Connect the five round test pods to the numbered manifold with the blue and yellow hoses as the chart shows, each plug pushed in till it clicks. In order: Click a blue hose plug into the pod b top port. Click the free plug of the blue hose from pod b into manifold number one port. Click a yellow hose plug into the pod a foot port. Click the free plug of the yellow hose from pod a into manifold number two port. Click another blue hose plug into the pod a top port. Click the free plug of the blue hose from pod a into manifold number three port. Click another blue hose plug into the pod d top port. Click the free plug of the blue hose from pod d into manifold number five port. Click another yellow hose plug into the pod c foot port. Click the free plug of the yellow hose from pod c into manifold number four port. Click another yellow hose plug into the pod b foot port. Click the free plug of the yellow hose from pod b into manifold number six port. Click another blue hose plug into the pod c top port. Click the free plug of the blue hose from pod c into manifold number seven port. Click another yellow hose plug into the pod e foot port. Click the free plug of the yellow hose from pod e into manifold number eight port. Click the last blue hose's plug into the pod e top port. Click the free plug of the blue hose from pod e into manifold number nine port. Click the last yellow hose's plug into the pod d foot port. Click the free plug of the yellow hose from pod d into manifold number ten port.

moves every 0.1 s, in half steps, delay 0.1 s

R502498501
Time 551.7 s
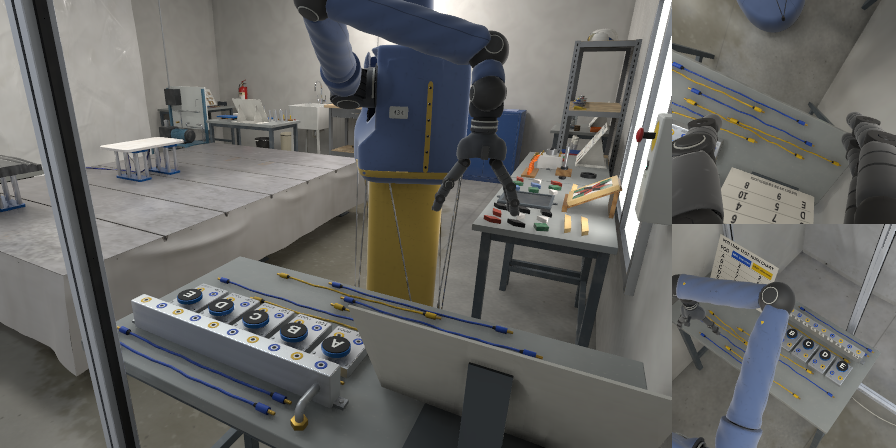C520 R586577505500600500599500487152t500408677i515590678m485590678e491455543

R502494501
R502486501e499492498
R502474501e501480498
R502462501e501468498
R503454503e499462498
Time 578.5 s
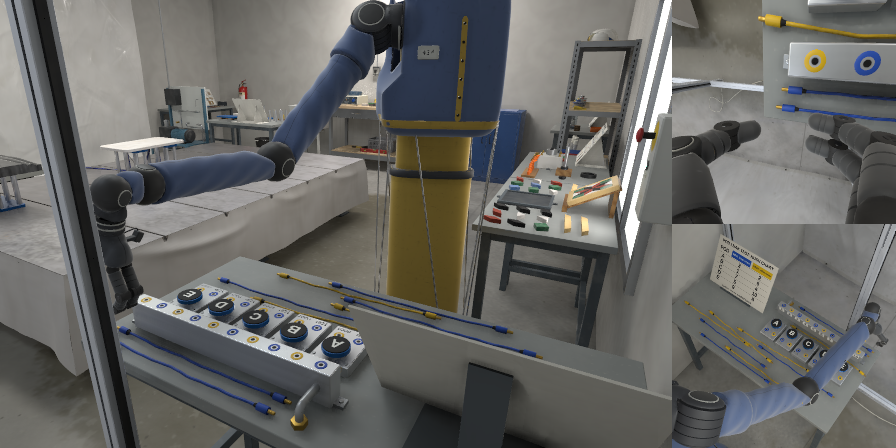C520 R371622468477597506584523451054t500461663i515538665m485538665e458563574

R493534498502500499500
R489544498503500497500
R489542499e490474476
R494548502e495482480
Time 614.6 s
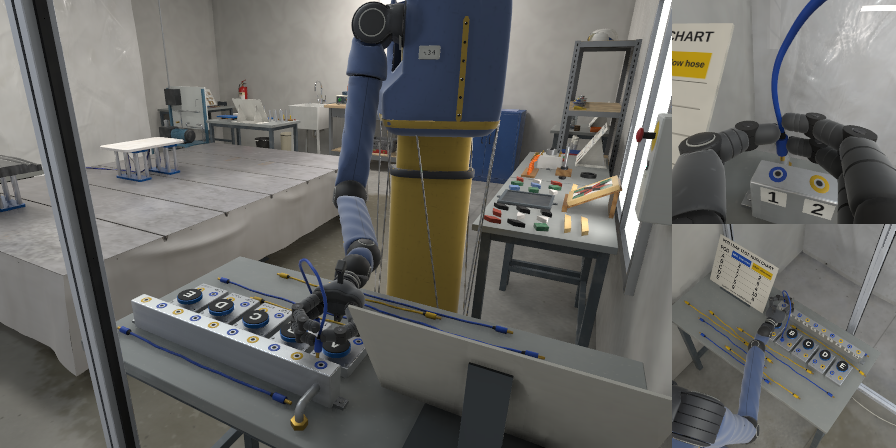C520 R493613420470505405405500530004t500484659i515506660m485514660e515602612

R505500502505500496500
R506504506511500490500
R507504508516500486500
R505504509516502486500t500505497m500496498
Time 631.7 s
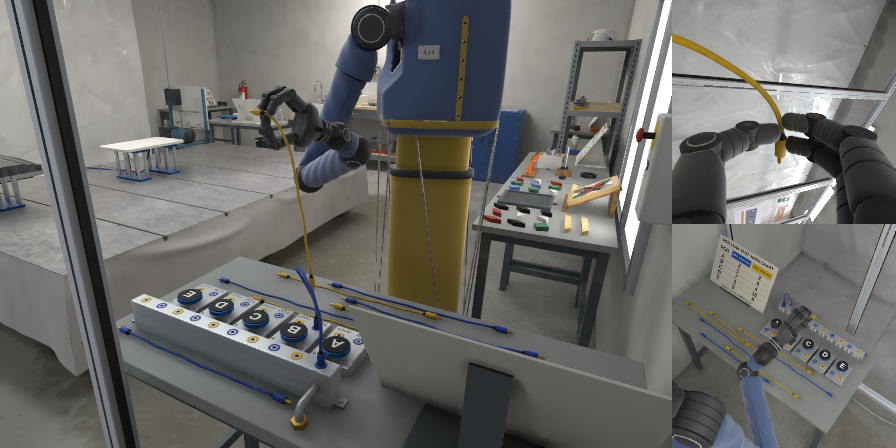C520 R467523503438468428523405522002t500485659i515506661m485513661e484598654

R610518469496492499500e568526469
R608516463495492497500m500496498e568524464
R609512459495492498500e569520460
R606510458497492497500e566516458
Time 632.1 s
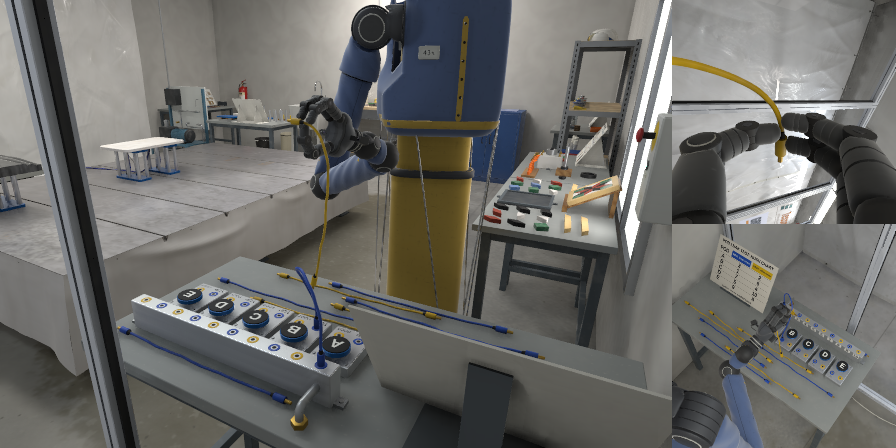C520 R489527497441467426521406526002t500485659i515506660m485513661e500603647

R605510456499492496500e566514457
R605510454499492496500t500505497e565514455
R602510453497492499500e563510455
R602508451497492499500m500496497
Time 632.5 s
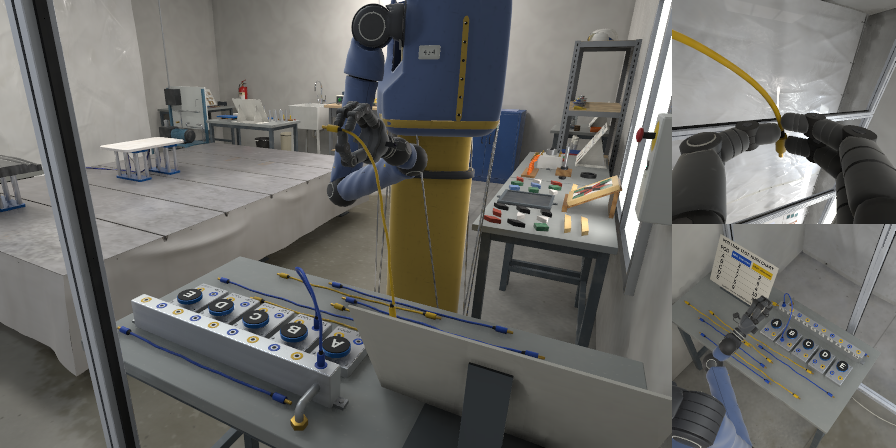C520 R510529487444467424517406529002t500485659i515506660m485512661e515606637

R602508451499492498500
R603506448499490496500
R603506448m500496498e559500450
R601508449499492498500
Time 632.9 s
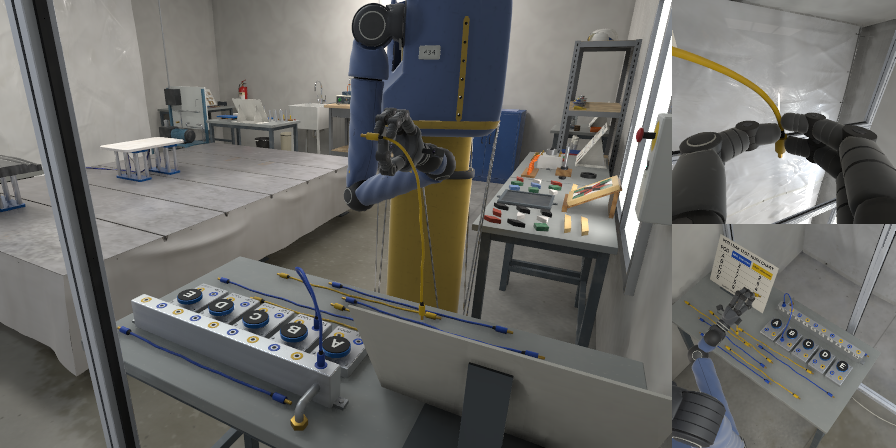C520 R531531477448467422514406531001t500485659i515506660m485512660e530606628

R600506447499492498500
R600506447499492498500t500506497i500495498m500495498
R600506447499494498500t500507496
R595508451499494498500t500508496i500494497m500494497e555488452
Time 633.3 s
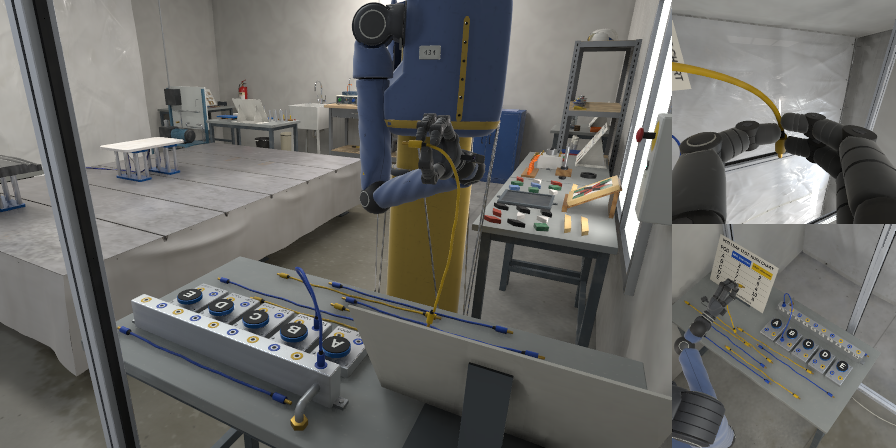C520 R552533465451467420511406532001t500485659i515505660m485512660e545605618

R588506453499494498500e531486443
R573502460499494498500e508486438
R557500470t500509495i500494496m500493496e492486439
R540500480500496500500t500510494i500493496m500492496e486488452
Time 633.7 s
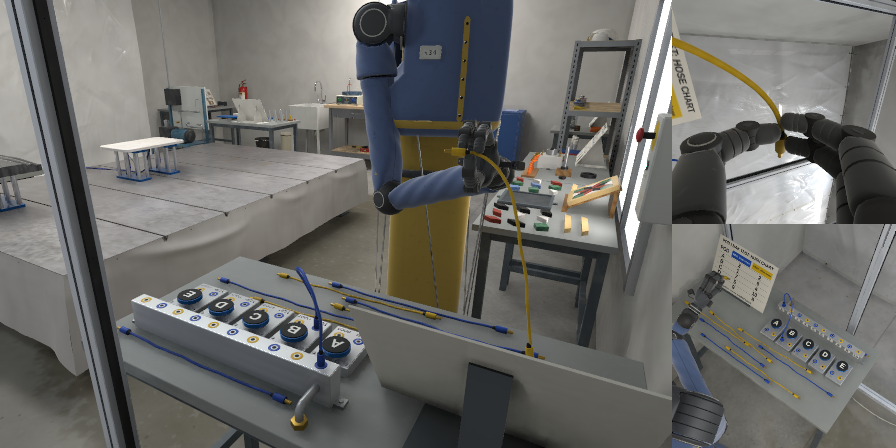C520 R569535456453466419509406534001t500485659i515505660m485512660e548602606

R527500487e488490464
R513510495e488496483
R501526504t500507496i500495497m500494497e488502502
R486552513501498496500t500505497i500497498m500496498e483508525
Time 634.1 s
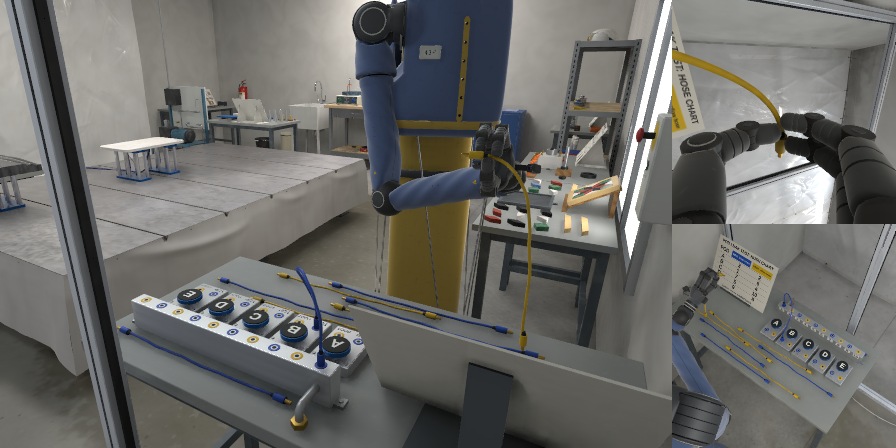C520 R573537453454466418509406534001t500485659i515505660m485512660e546601602

R473576520499498490500e479512543
R468582524497496480500e486514551
R466574524496492470500
R467564526496492463500
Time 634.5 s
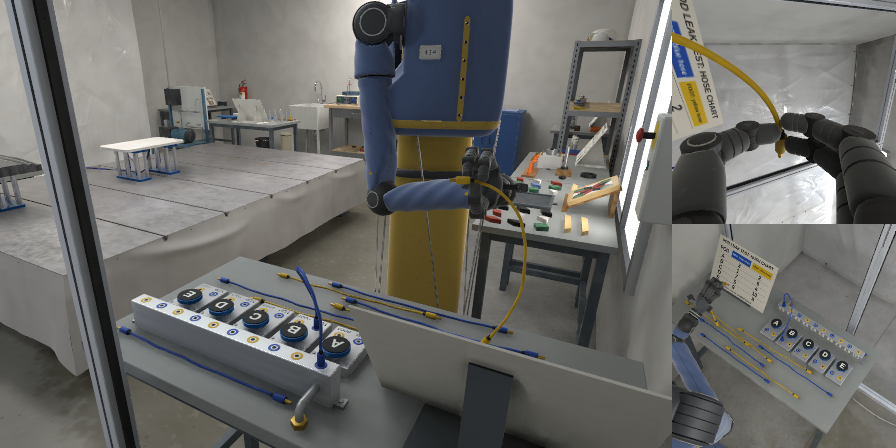C520 R567552457453470417498406535001t500485659i515505660m485512660e543604612

R463562527495494461500t500506497i500496498m500495498
R461562528493494460500t500505497m500496498
R457566529493496460500e494508551
R454566533491498461500t500506497m500495498
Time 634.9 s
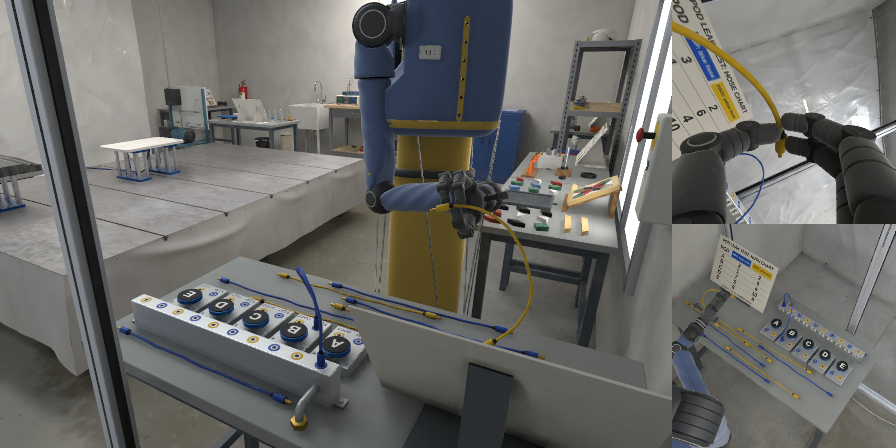C520 R558566462450480416470412538001t500485659i515505660m485512661e542606624

R452566533489500461500t500507496i500495497m500494497
R452568533489500461500t500508496i500494497m500493497
R453568531488502464500t500509495i500493496m500493496
R465550522491502473500m500492496
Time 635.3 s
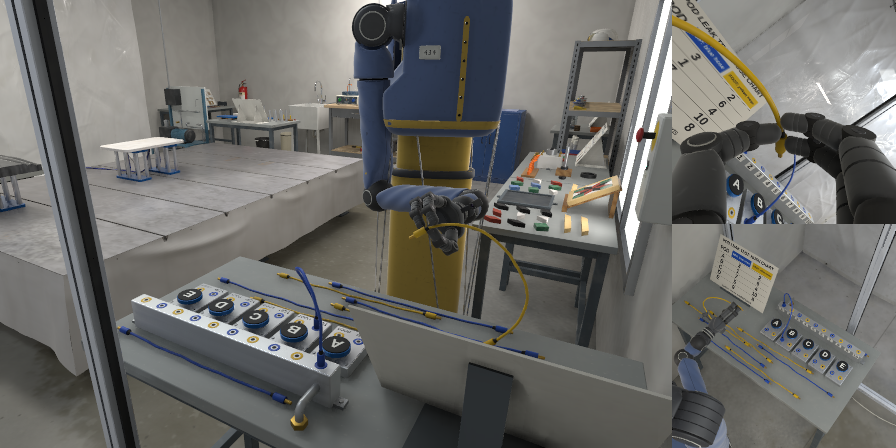C520 R548581468447489416447427543001t500485659i515505660m485512661e542607635

R485522511t500510495i500493496e493502511
Rt500509495
R502498499500500500500t500507496i500495497m500494497
Rt500505497i500496498m500495498
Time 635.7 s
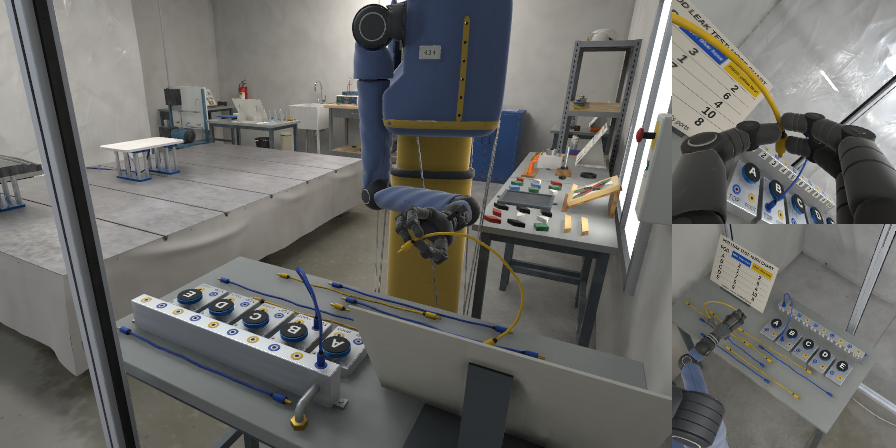C520 R544586470445491417442433546001t500486659i515505661m485512661e541607637

hold
R497504505499502496500
R480532515492502484500
R460560524486504471500
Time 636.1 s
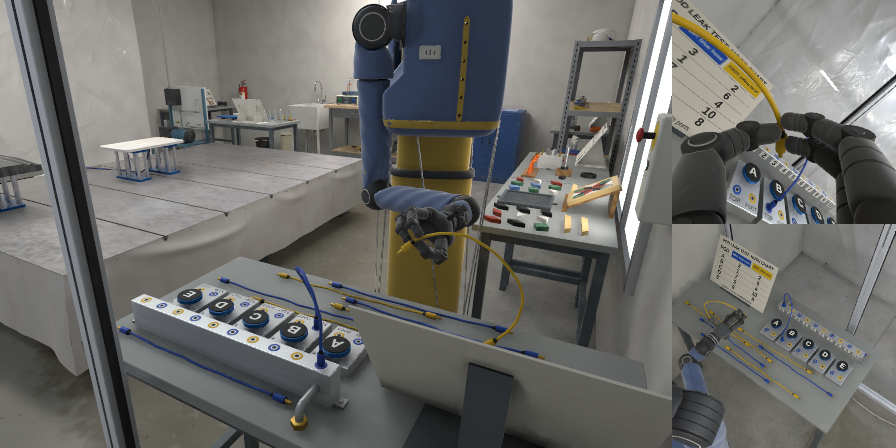C520 R544587471445491417440435547001t500485659i515505661m485512661e542607638

R447576531484506465500t500506497i500495497
R446576527482506466500m500494497e501500529
R443576519484508465500t500507496i500494496m500493496e503500520
R437574509484510465500t500508495i500493496m500492496e509498508
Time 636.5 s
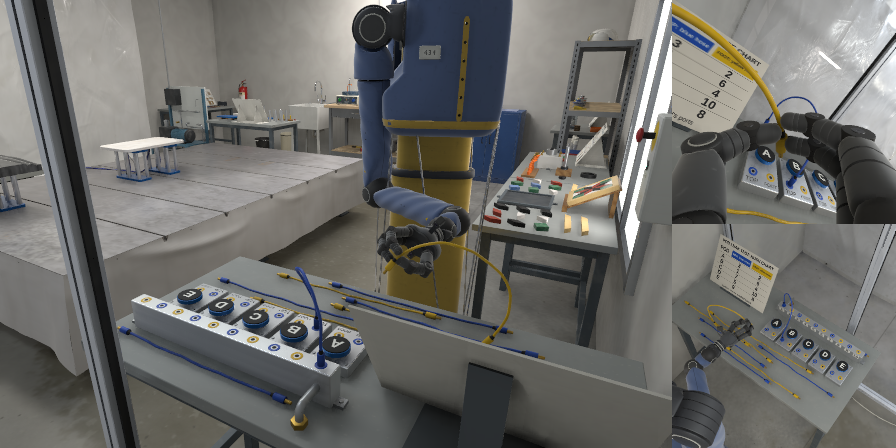C520 R532603476440496420429457556001t500485659i515505661m485512661e542607645

R435568495483512463500t500509495e514498491
R430564481486512465500t500510494i500492495m500491495
R429554465488512464500
R430546456488514466500
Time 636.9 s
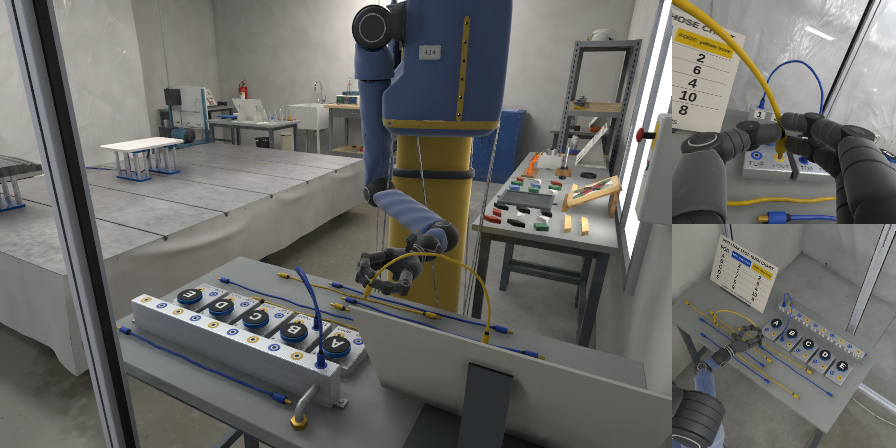C520 R518618473434503425426482565000t500485659i515505661m485512661e545607640

R435536452490512472500
R447524455494508481500
R461514467497504491500
R478506480
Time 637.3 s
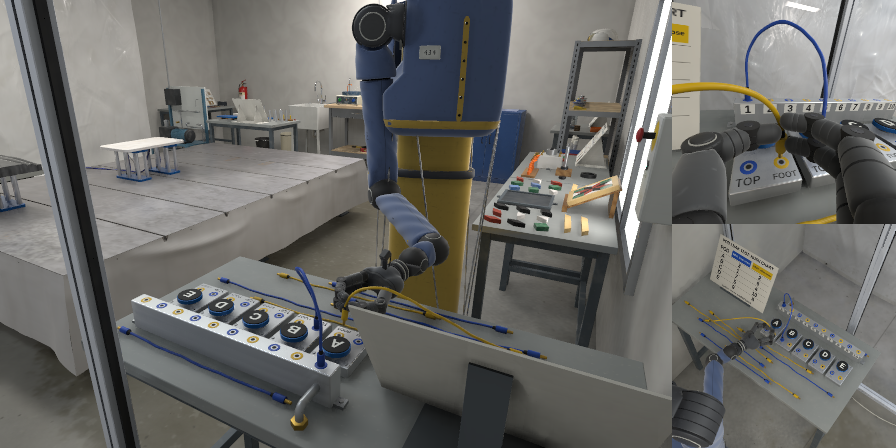C520 R504625464429510430429500571000t500486659i515505661m485512661e547606630

R491502492
Rt500507496i500495497m500493497
Rt500505497i500496498m500495498
hold
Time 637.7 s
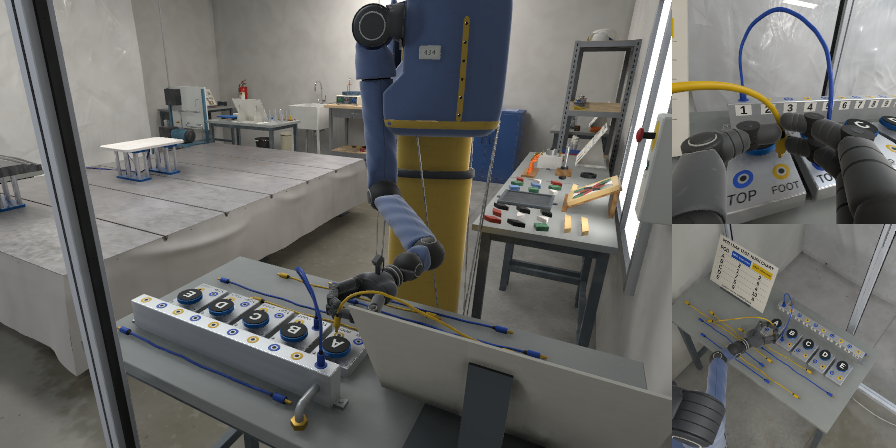C520 R502626462430510430429500571000t500485659i515505661m485512661e546606629

Ri500496497
hold
hold
hold
